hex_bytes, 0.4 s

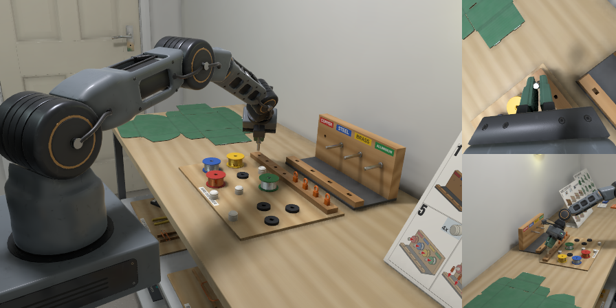R 93 418 1226, 5 77 64, 100 1 -9, 8. Base. Camera 1314, 1 37 93, 100 -2 0

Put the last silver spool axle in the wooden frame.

8276BC3FA85E77F7F7FFF800800800
